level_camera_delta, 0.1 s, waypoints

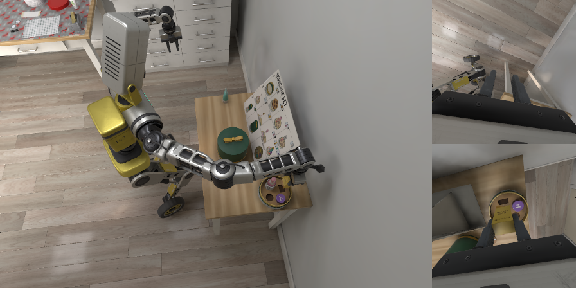R 302 1029 364, 0 100 0, 12 0 -99, 37. L -246 1010 1115, 0 100 0, 96 0 27, 34. Base. Camera 1200, -1 89 46, 100 1 0

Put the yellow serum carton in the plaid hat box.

R499548500500500500494 L500500500501499500500 B500500500
